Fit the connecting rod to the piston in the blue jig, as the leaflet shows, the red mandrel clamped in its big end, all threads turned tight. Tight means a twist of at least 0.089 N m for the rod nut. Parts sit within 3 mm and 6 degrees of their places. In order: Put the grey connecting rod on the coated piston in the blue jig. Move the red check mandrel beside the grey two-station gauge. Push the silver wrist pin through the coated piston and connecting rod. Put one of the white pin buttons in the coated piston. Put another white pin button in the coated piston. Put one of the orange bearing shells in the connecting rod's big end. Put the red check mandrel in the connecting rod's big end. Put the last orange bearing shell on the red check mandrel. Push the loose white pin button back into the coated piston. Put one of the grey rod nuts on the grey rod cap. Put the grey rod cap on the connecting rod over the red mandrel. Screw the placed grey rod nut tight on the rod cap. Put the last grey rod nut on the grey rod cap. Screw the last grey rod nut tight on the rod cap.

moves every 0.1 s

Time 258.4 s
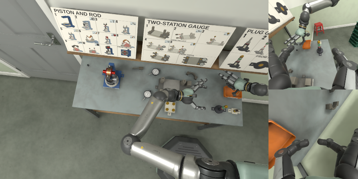C574 R665808344457578546436438546020t500480629i523603629m500518631r477603629e736749247 L607766307597526498492525404106t500563645i523397629m500439647r477398629e500729242

R507511508511489475500
R508511508509489475500
R508511508507489475500
R507510508506489475500
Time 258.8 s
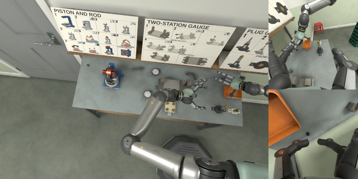C574 R669814349479584551411463525020t500480629i523603629m500518631r477603629e734746253 L607766307597526498492525404106t500563645i523397629m500439647r477398629e500729242

R507511508505489475500
R506508506503491480500
R504505504502494486500
R503502501501497493500
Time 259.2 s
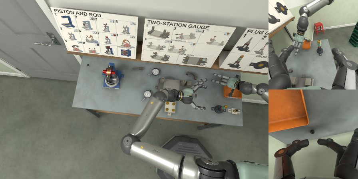C574 R671817352496585553402487512020t500480629i523603629m500518631r477603629e729743259 L607766308597525498492525404106t500563645i523397629m500439647r477398629e500729242

R501500499
hold
hold
hold
R502501500499494500500
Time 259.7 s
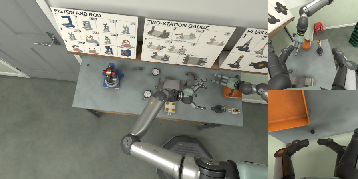C574 R671817352496585553402488512020t500480629i523603629m500518631r477603629e729743259 L607766307597526498492525404106t500563645i523397629m500439647r477398629e500729242

R503503502499488500500
R505505504500481500500
R505507506500475500500
R505508507500474500500
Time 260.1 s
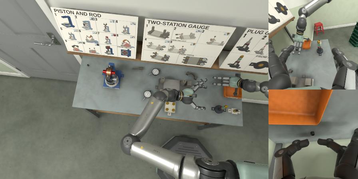C574 R673821354480586547403488480020t500480629i523603629m500518631r477603629e731739260 L607766307597526498492525404106t500563645i523397629m500439647r477398629e500729242

R504509507501477501500
R500511506501485501500
R498512506501493500500
R495512505
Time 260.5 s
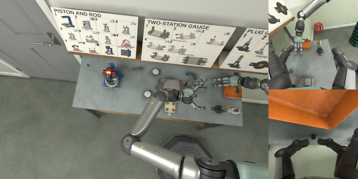C574 R672826357471585543408488462020t500480629i523603629m500518631r477603629e728738263 L607766308597526498492525404106t500563645i523397629m500439647r477398629e500729242

R497510504
R498505502
hold
hold
R501499499
